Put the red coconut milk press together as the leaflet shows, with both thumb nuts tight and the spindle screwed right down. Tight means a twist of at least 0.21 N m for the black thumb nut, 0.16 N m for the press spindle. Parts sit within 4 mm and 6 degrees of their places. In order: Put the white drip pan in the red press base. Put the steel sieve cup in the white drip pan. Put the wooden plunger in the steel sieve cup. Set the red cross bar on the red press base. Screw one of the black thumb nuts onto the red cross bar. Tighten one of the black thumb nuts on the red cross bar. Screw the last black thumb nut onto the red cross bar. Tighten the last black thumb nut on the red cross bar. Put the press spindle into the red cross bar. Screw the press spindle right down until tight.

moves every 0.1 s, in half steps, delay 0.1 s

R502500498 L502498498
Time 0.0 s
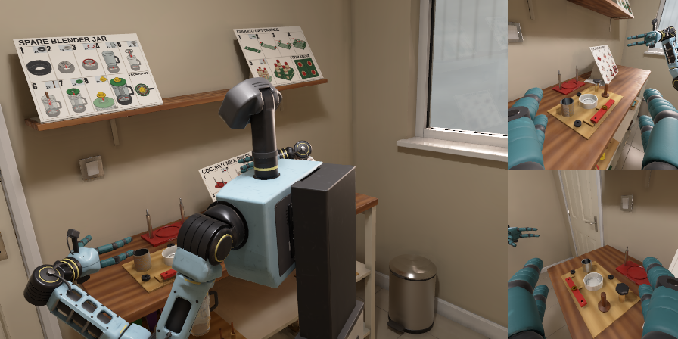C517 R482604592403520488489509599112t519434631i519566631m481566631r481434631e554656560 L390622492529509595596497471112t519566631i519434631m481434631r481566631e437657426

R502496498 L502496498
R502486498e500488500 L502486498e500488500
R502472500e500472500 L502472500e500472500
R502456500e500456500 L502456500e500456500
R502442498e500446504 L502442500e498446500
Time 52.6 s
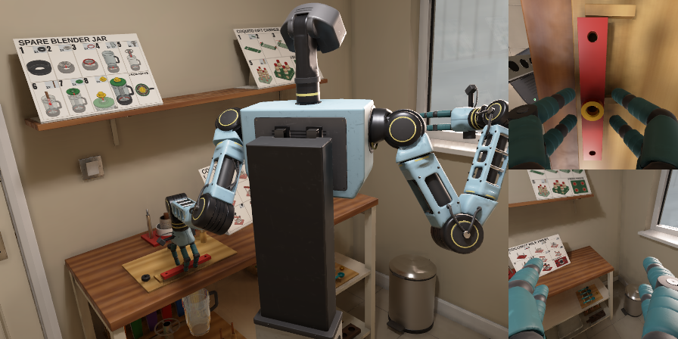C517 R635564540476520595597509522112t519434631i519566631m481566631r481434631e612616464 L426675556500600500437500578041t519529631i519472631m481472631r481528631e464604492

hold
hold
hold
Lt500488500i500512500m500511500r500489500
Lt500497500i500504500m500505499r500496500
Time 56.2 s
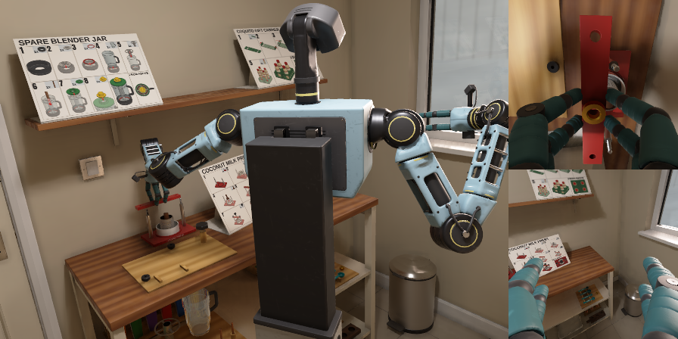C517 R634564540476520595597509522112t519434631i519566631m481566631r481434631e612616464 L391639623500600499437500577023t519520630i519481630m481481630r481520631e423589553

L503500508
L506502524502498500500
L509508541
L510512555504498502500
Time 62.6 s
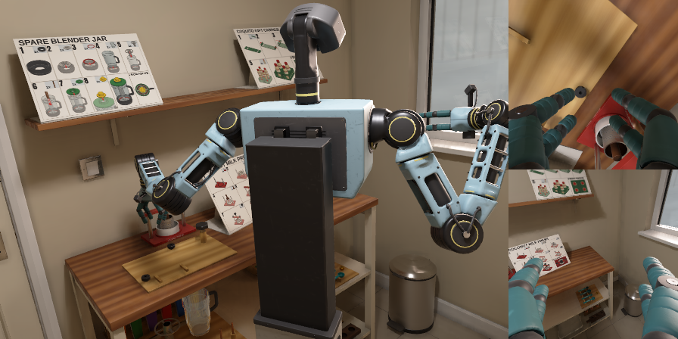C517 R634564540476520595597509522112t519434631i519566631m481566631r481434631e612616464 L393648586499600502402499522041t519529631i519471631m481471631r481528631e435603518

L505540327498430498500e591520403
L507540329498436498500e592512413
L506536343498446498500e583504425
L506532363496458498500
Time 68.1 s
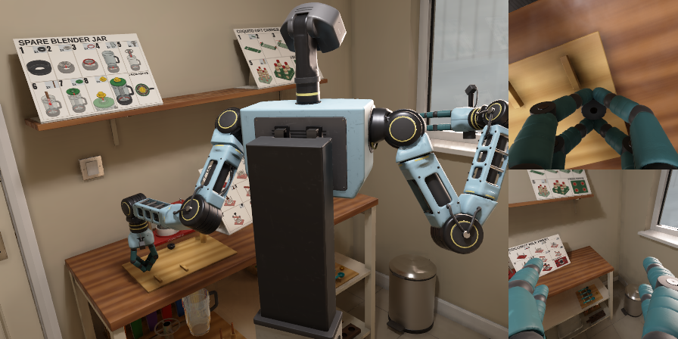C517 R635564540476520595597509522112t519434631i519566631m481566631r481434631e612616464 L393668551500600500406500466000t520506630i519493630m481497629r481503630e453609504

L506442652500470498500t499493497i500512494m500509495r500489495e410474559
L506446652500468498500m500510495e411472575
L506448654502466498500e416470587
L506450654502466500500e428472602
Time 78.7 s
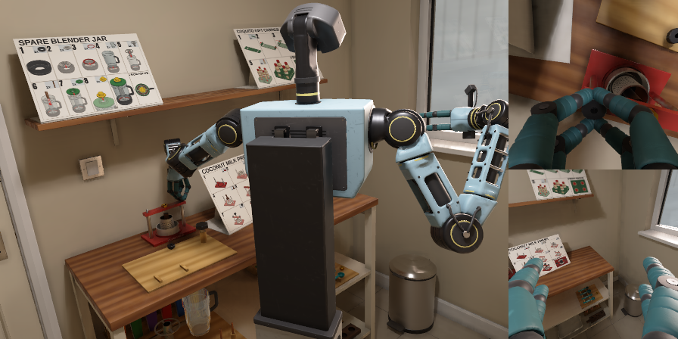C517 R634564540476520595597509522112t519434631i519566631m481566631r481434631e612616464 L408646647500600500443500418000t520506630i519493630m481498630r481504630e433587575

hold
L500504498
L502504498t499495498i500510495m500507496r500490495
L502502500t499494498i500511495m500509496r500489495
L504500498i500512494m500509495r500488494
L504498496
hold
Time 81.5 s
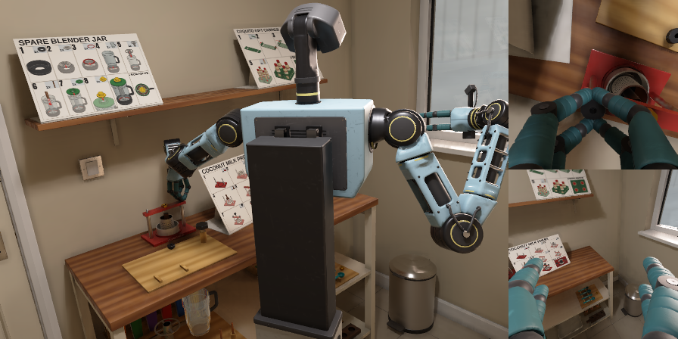C517 R635564540476520595597509522112t519434631i519566631m481566631r481434631e612616464 L408646647500600500443500418000t520505630i519493631m481497630r481503630e432587575

hold
L498502498
L498504498
L496502498
L496500498
L498500498
hold
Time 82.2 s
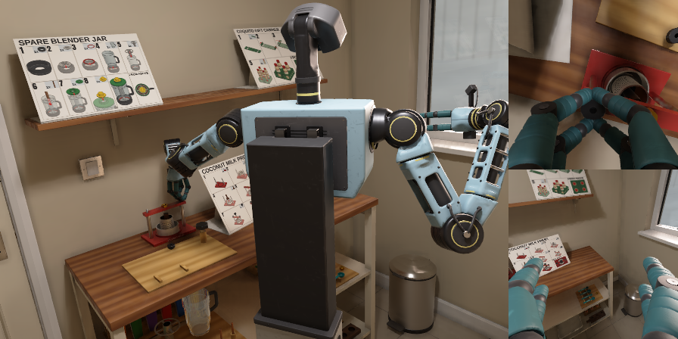C517 R635564540476520595597509522112t519434631i519566631m481566631r481434631e612616464 L408646647500600500443500418000t520505630i519493631m481497630r481503631e432587575

L500502498
L498504498
hold
L496502498
L496500500
L498500500
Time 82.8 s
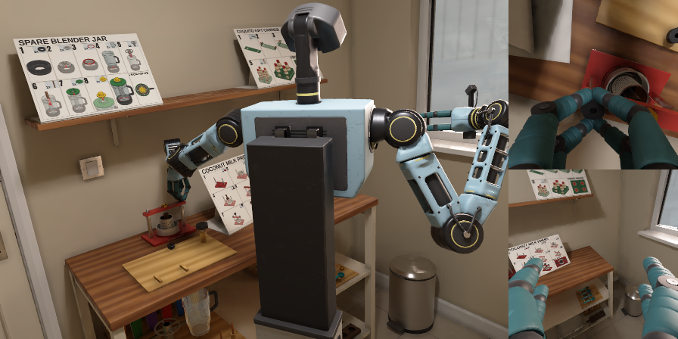C517 R635564540476520595597509522112t519434631i519566631m481566631r481434631e612616464 L408646647500600500443500418000t520505630i519493631m481497630r481503630e432587575

hold
L498502500
hold
L500504500
L498504500
L496502500
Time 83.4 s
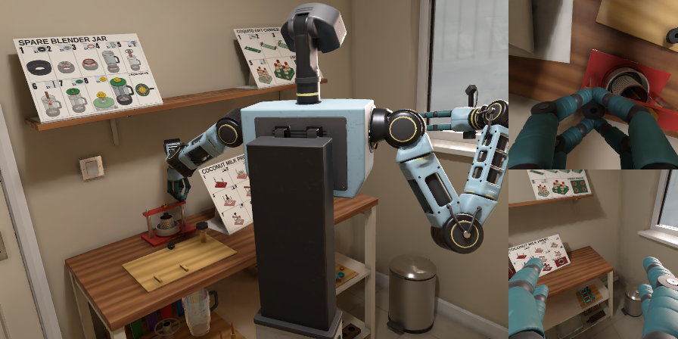C517 R635564540476520595597509522112t519434631i519566631m481566631r481434631e612616465 L408646647500600500443500418000t520505630i519493631m481498630r481504631e432587575

L498500502
L500500502
hold
L500502500
L500504500
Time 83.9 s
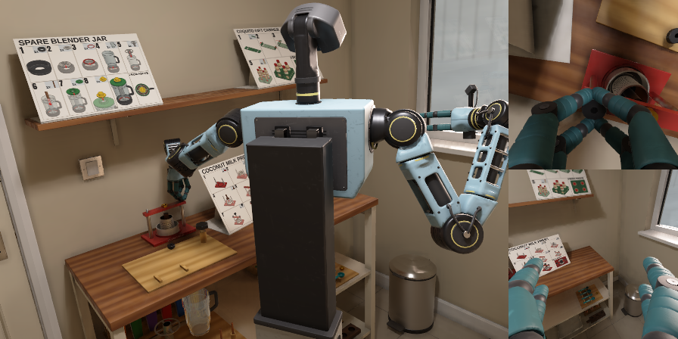C517 R635564540476520595597509522112t519434631i519566631m481566631r481434631e612616465 L408646647500600500443500418000t520505630i519493631m481498630r481504631e433587576

hold
L500502502
L500500502
L502500500
hold
L502502500
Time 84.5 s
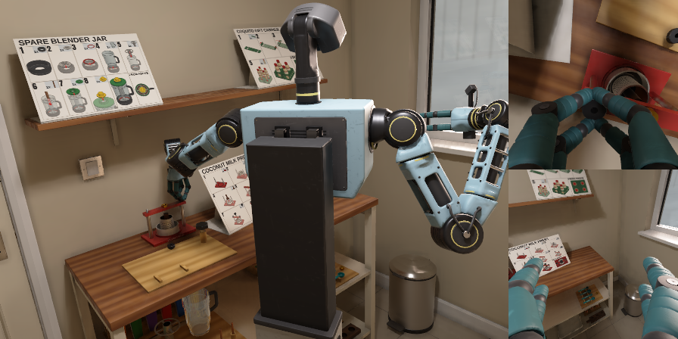C517 R635564540476520595597509522112t519434631i519566631m481566631r481434631e612616464 L408646648500600500443500418000t520505630i519493631m481498630r481505631e433587575

L502504500
hold
L502502502
L504500500
hold
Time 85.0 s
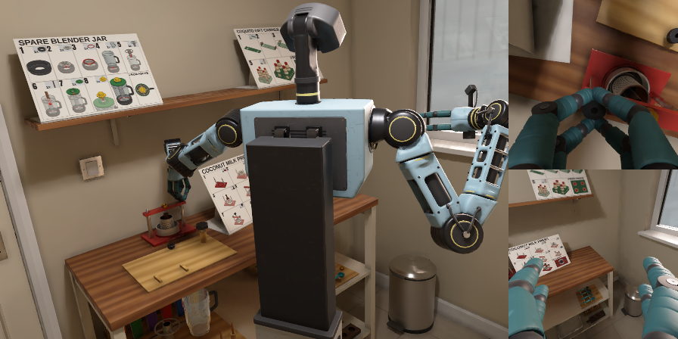C517 R634564540476520595597509522112t519434631i519566631m481566631r481434631e612616464 L408646648500600500443500418000t520505630i519494631m481499630r481505631e432587575

L502502498
hold
hold
L504500498
L506498500
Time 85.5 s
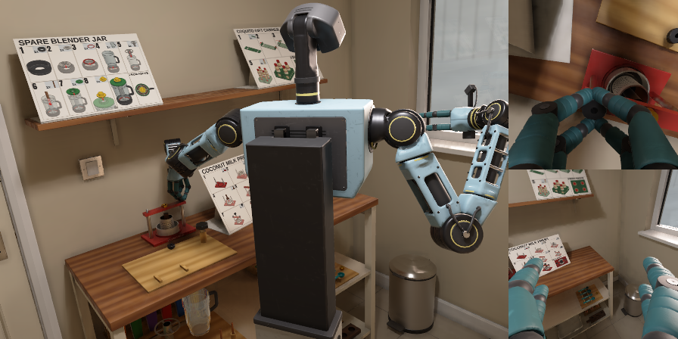C517 R634564540476520595597509522112t519434631i519566631m481566631r481434631e612616464 L408646647500600500444500417000t520505630i519494631m481498630r481504631e432587575

L504498500
L502500500
L502502498
hold
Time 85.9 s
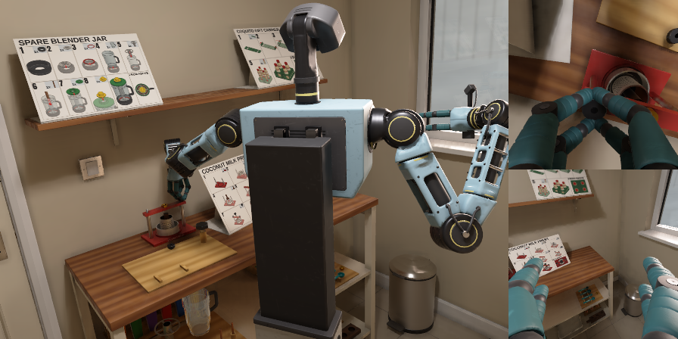C517 R634564540476520595597509522112t519434631i519566631m481566631r481434631e612616465 L408646647500600500444500417000t520505630i519494631m481498630r481505631e432587575

L502504500
L504504500
L506500498
L504498496
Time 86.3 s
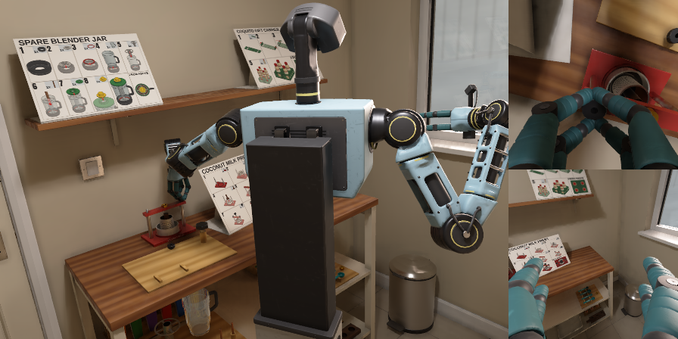C517 R634564540476520595597509522112t519434631i519566631m481566631r481434631e612616464 L408646647500600500444500417000t520505630i519494631m481499630r481505631e432587575

L502500496
hold
L502502496
hold
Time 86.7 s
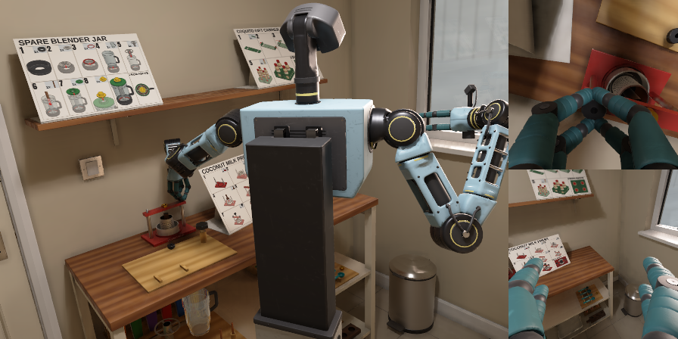C517 R634564540476520595597509522112t519434631i519566631m481566631r481434631e612616464 L408646647500600500444500417000t520505630i519493631m481498630r481504631e432587575

hold
L506500494
L502500496
hold
L500502496
hold
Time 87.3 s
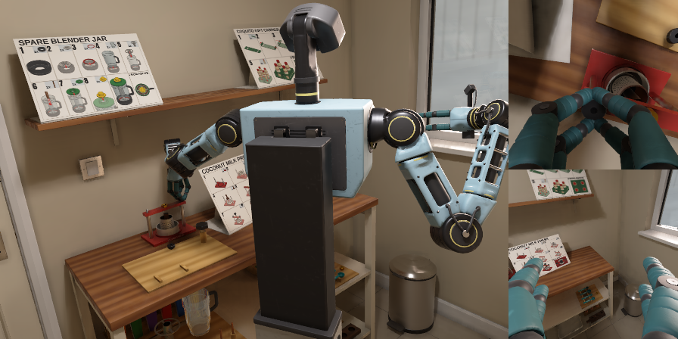C517 R634564540476520595597509522112t519434631i519566631m481566631r481434631e612616464 L408646647500600500444500417000t520505630i519493631m481498630r481504631e432587575

hold
L502500496
L502498494
L500498494
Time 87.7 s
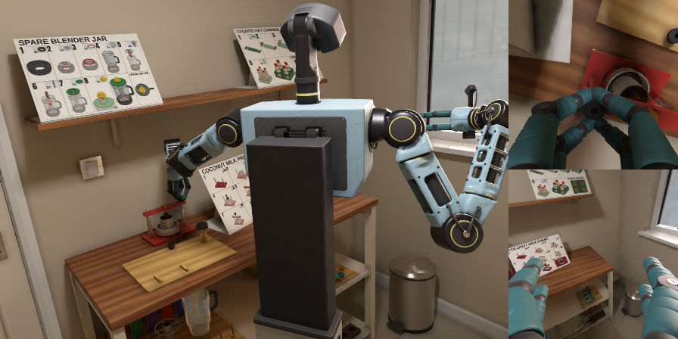C517 R635564540476520595597509522112t519434631i519566631m481566631r481434631e612616464 L408646647500600500444500417000t520505630i519493631m481498630r481504631e432587575

L500500496
hold
L500502496
hold
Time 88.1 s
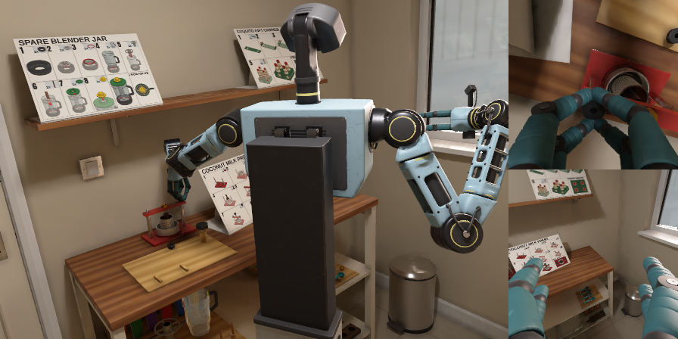C517 R635564540476520595597509522112t519434631i519566631m481566631r481434631e612616464 L408646647500600500444500417000t520504630i519493631m481498630r481504631e432587575

L502502494
L499500492
L500500494
L500500496
L500500498
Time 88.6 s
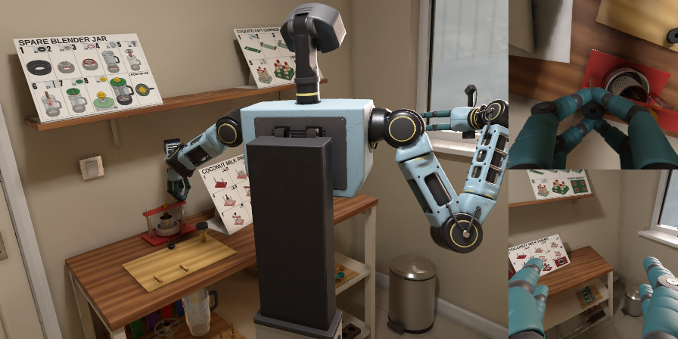C517 R634564540476520595597509522112t519434631i519566631m481566631r481434631e612616464 L408646647500600500444500417000t520504630i519493631m481498630r481503631e432587574

hold
hold
L498500496
L498498494
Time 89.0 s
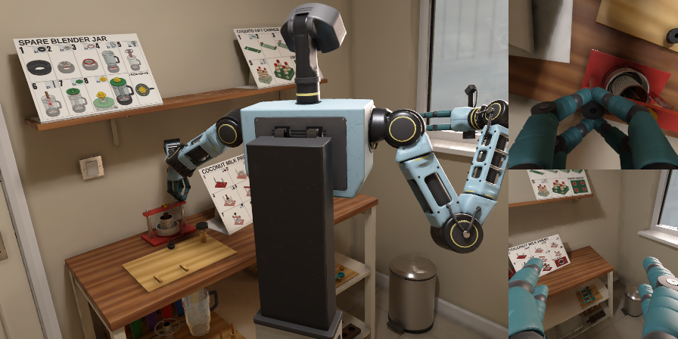C517 R635564540476520595597509522112t519434631i519566631m481566631r481434631e612616464 L408646647500600500444500417000t520504630i519493631m481498630r481503631e432587575

L500498496
L500500496
L502502496
hold
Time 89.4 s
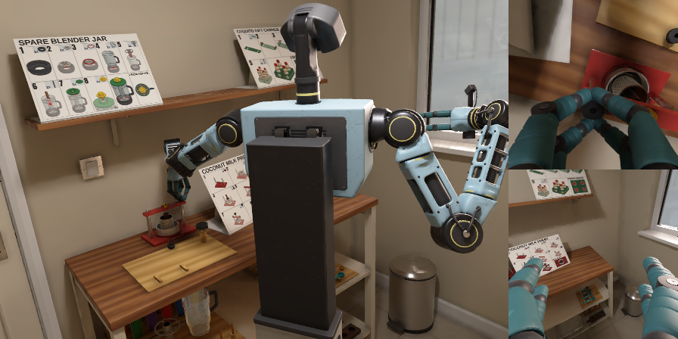C517 R635564540476520595597509522112t519434631i519566631m481566631r481434631e612616464 L408646647500600500444500417000t520504630i519493631m481498630r481503631e432587574

L500504496
L500502494
L497500492
L500498496
L500500498
hold
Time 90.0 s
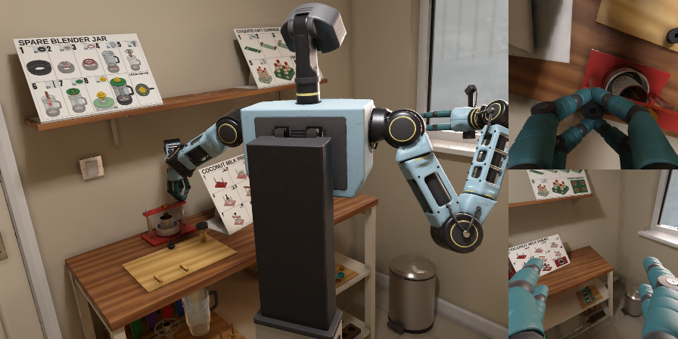C517 R635564540476520595597509522112t519434631i519566631m481566631r481434631e612616464 L408646647500600500443500418000t520504630i519492631m481498630r481503631e432587574

hold
L500502498
hold
L498502494
L496500494
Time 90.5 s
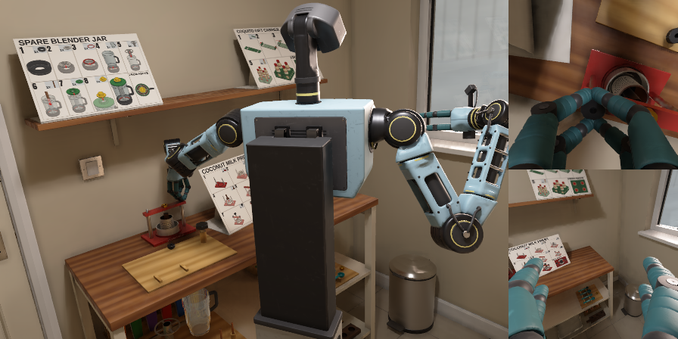C517 R635564540476520595597509522112t519434631i519566631m481566631r481434631e612616464 L408646647500600500444500417000t520504630i519493631m481498630r481503631e432587575

L494498494
L498498498
L500500500
hold
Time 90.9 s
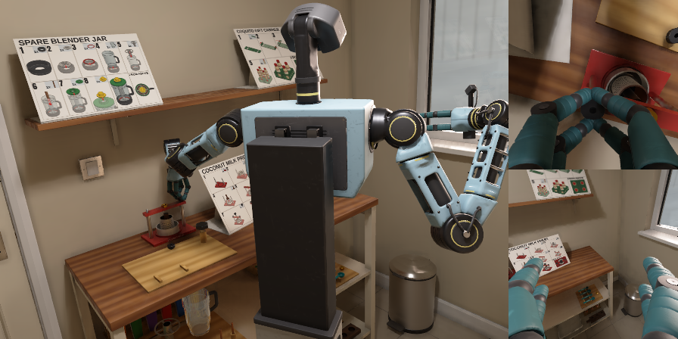C517 R635564540476520595597509522112t519434631i519566631m481566631r481434631e612616464 L408646647500600500443500418000t520504630i519492631m481497630r481503631e432587575

hold
L498502498
hold
hold
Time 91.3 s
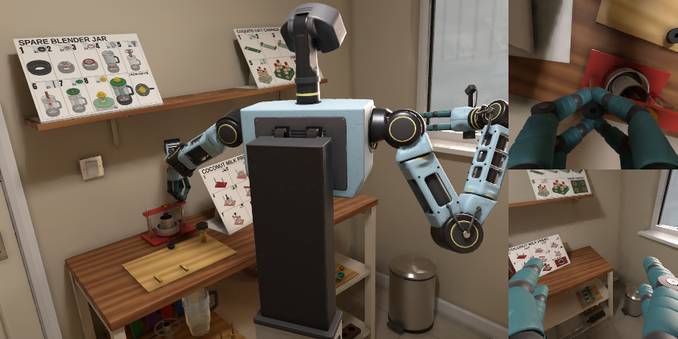C517 R635564540476520595597509522112t519434631i519566631m481566631r481434631e612616465 L408646647500600500443500418000t520504630i519493631m481498630r481504631e432587575

hold
L498502498500548500500i500514494
L498502498500594500500t499496498i500511495m500507496r500491495
L498502498500632500500t499501500i500504498m500500499r500498498
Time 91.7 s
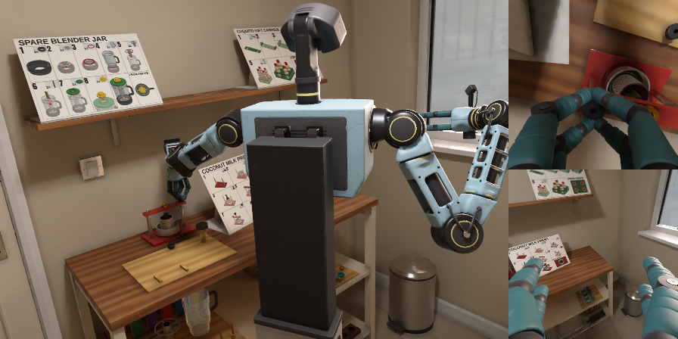C517 R635564540476520595597509522112t519434631i519566631m481566631r481434631e612616464 L408646647500600500434500424000t520504630i519493631m481498630r481504631e432587575

L498502496500646500500t499505501i500499500m500494501r500504500
L498502496500650500500t499505501i500499500m500492501r500506500e492488497
L498502496500652500500t498505501i500499500m500492502r500506501
L498502498500652500500t498505501m500491502r500506501
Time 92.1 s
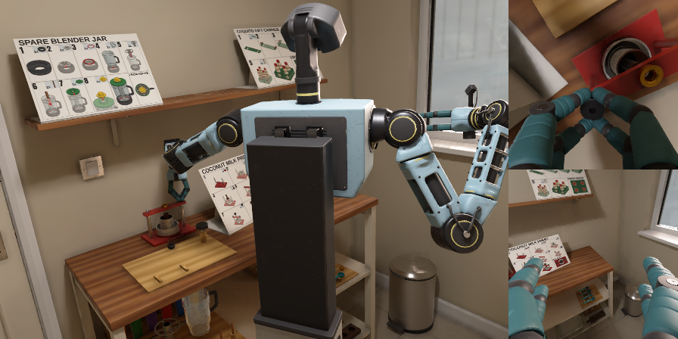C517 R635564540476520595597509522112t519434631i519566631m481566631r481434631e612616464 L408646647500600500400500493001t520507631i519490631m481495630r481507630e430584575

L498500498500652500500m500492502r500504501
L498500496500652500500r500501500
L500502496500652500500t499500500i500501500m500494502r500499500e494492498
L498500496502652500500t500497499i500504499m500501500r500496499
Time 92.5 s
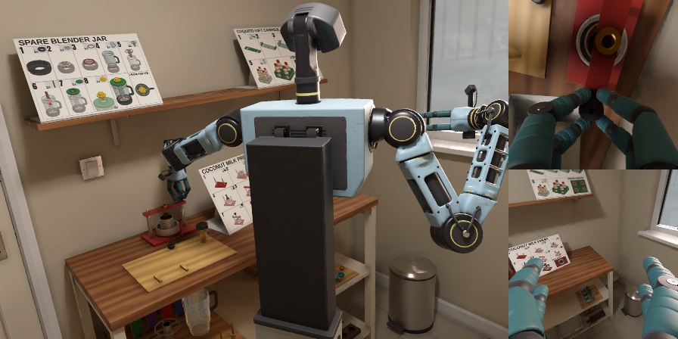C517 R635564540476520595597509522112t519434631i519566631m481566631r481434631e612616465 L408646647500600500428500570005t518511631i519490631m481490630r481511631e429582575

L498500496502652500500t501493497i500508496m500508497r500491496
L498500496500652500500t501491496i500513494m500513494r500487494
L496500498500654500500
L496500500500654500500e502496504
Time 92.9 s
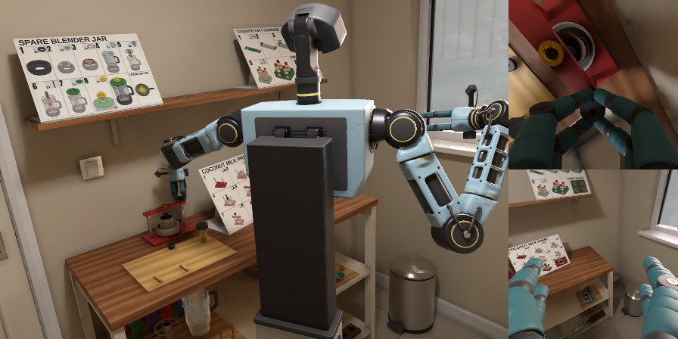C517 R635564540476520595597509522112t519434631i519566631m481566631r481434631e612616464 L408646647500600500504500600000t519507629i519493630m481493630r481507630e428580574

L496500500502652500500m500510496
L496500500502652500500i500509496
L496498500502652500500
L496498500500652500500
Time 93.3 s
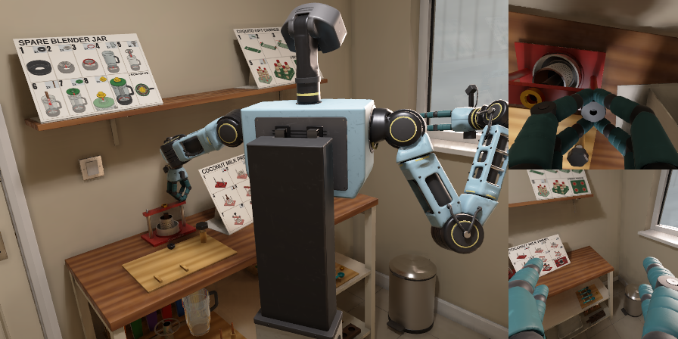C517 R635564540476520595597509522112t519434631i519566631m481566631r481434631e612616464 L408647647500600500577500564000t519506629i519494629m481494630r481507630e428579575

L496500500500652500500m500509496
L496500500500652500500
L498498500502654500500i500507497m500507497r500491496
L498498500502654500500t499496499m500506497e498500500
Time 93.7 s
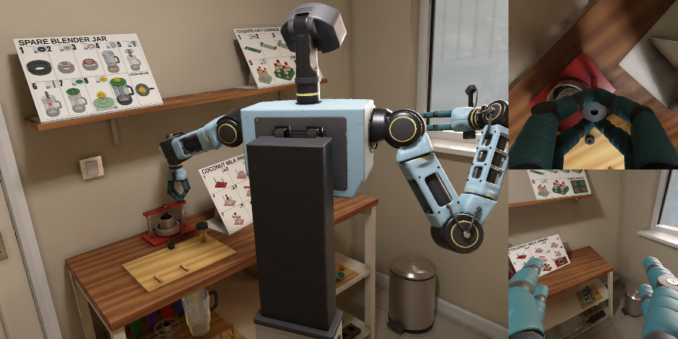C517 R635564540476520595597509522112t519434631i519566631m481566631r481434631e612616464 L408647647500600500599500485000t519506629i519495629m481496629r481508630e427577575

L498498500500646500500
L500500500500606500500t499496499i500506498m500505498r500492497
L500500500500560500500t499496499i500505498m500504498r500493497
Lt499498499i500504499m500502499r500494498
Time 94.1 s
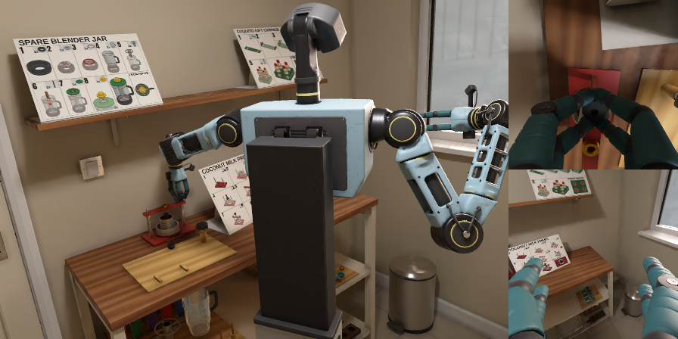C517 R635564540476520595597509522112t519434631i519566631m481566631r481434631e612616464 L408647647500600500564500423000t519507630i519494630m481496629r481508630e427577575

Lt499499500i500502499m500501500r500496499
Lt499500500i500501500m500499500r500497499
Li500501500r500498499
Lt500501500i500499500m500498500r500498499
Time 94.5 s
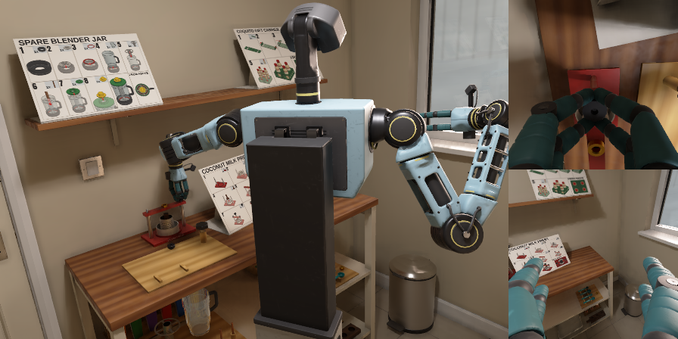C517 R635564540476520595597509522112t519434631i519566631m481566631r481434631e612616464 L408646647500600500559500419000t519507630i519494630m481495630r481508630e427577575

L498500500500496500500t500504500i500495500m500494501r500503500
L498500498500470500500t500508501i500491501m500490502r500507501
L498500498500426500500t499509501i500489501m500489502r500508501
L500500498500388500500t499508501i500490501m500491501r500508501
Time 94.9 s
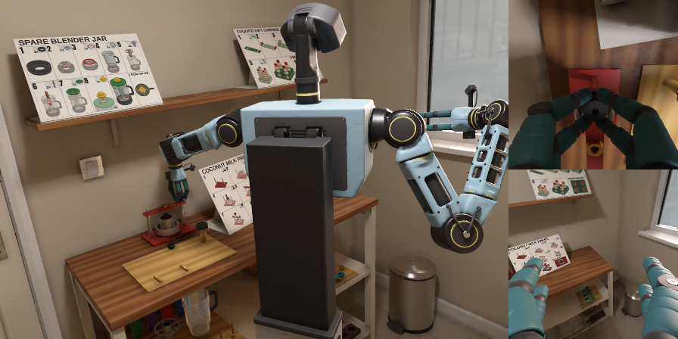C517 R635564540476520595597509522112t519434631i519566631m481566631r481434631e612616464 L407647648500600500566500424007t519512631i519489630m481489631r481512631e427577575

L502500498500364500500t499505500i500495500m500495500r500507500
L502498498500354500500t500501500
L502498498500350500500r500501500
L500500498500350502500r500499500e504510498
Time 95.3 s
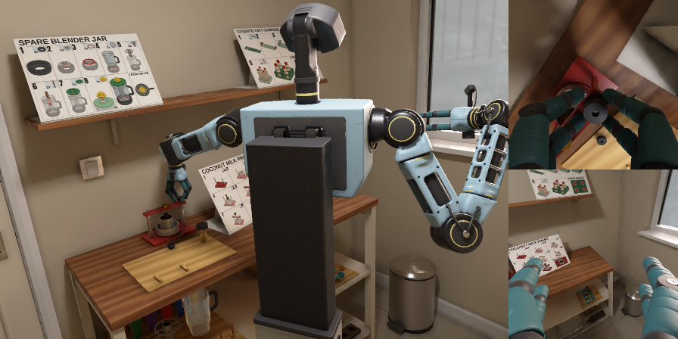C517 R634564540476520595597509522112t519434631i519566631m481566631r481434631e612616465 L407647648500600500599500488020t518518631i519482631m481483631r481519631e427577575

L500500496500350502500
L500500496500350502500
L502500496500350500500r500499500
L502500498500350500500e506512500
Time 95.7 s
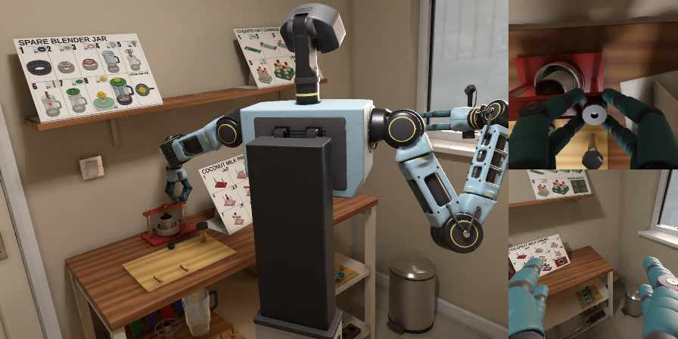C517 R634564540476520595597509522112t519434631i519566631m481566631r481434631e612616464 L407647647500600500576500566019t519517631i519482631m481482631r481518631e428579575

L502500498500350500500
L500500498500350500500
L502500498500350500500
L500500496500350502500e506514500
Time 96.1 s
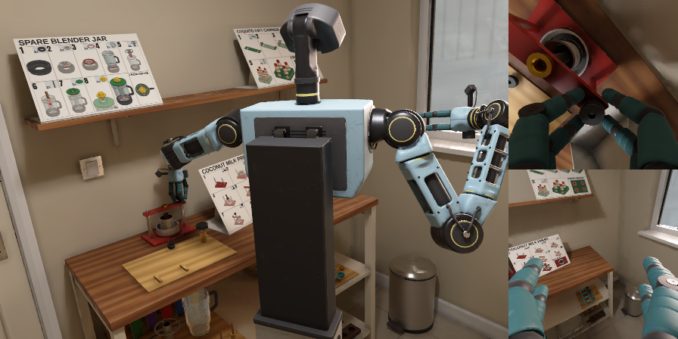C517 R634564540476520595597509522112t519434631i519566631m481566631r481434631e612616464 L407647648501600500502500600019t519517631i519482631m481482631r481517631e428580575

L502498496500348502500
L502500496500348500500
L502500496500350500500
L500500498500350500500
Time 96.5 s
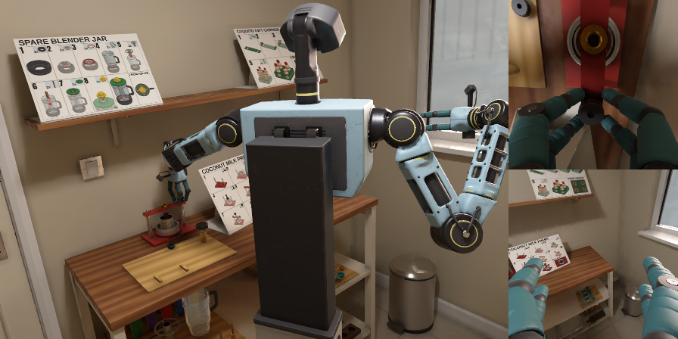C517 R634564540476520595597509522112t519434631i519566631m481566631r481434631e612616464 L407648647500600500427500568019t519517631i519482631m481482631r481517631e429582575

L500500498500350500500e510516503
L502500496500350500500
L503502492500348498500t501493498i500501500
L504496494500504500500t502488497
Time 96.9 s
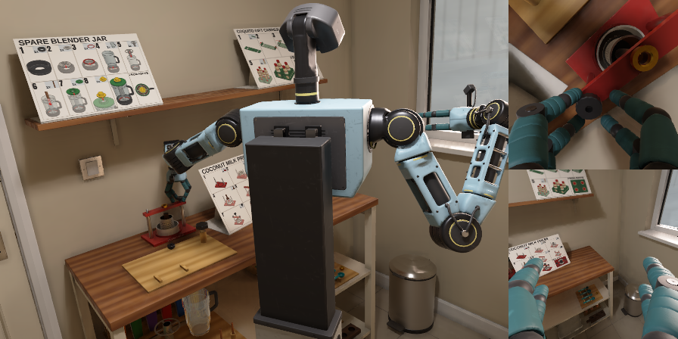C517 R634564541477520595597509522112t519434631i519566631m481566631r481434631e612616464 L407648649499600501400499493033t515528633i519478632m481482631r481517631e430584575

Lt505484496i500508499
Lt505482496i500510498
Lt504482495i500509498
Lt504481495i500510498
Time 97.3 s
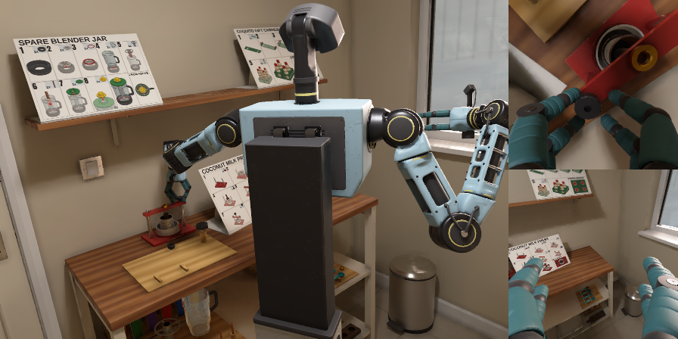C517 R634564540476520595597509522112t519434631i519566631m481566631r481434631e611616465 L407648649499600502400499504031t516525633i519478632m481482631r481517631e430584575

Lt504481494
L507494489t504483494i500508497m500498500r500503500
L509494485t503482494i500509497
L513492481t503481493
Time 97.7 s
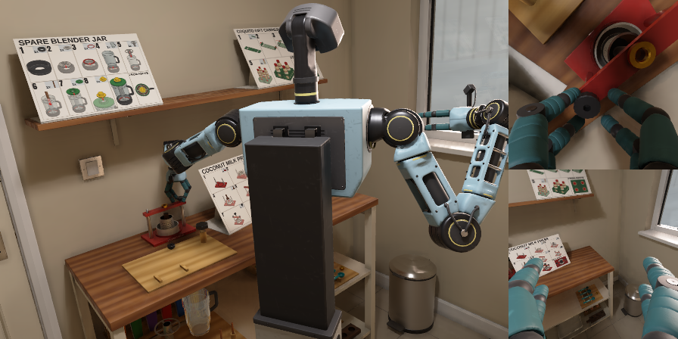C517 R634564541476520595597509522112t519434631i519566631m481566631r481434631e612616464 L406648649499600502400499506031t518524632i519477632m481481631r481518631e430584575

L514492477i500510497
L514492477t503480492i500511496
Lt503480492i500512496
Lt503479492i500513495
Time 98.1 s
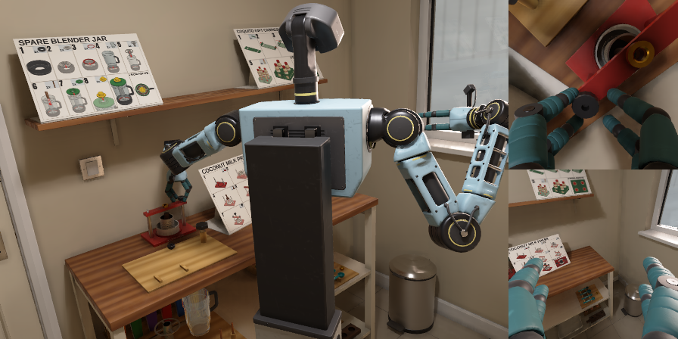C517 R634564541476520595597509522112t519434631i519566631m481566631r481434631e612616464 L408647648499600502400498507032t518523631i519475632m481480631r481520631e428584572

Li500515495
Lt503479492i500516495
Li500518494
Lt502488496i500510497m500502500r500497500
L507496487498494496500t501493498m500505499r500495499
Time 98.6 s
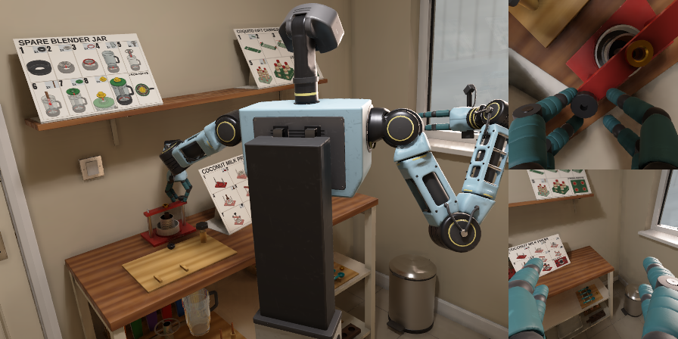C517 R634564541476520595597509522112t519434631i519566631m481566631r481434631e612616464 L408647648498600502400498507032t519523631i519475632m481480631r481520631e428584572

L507498487498492496500t500492498i500514496m500510497r500490497
L507496487496490496500t500489497i500517495m500513496r500488496
L505496488496490496500m500510496
L505494488496490496500
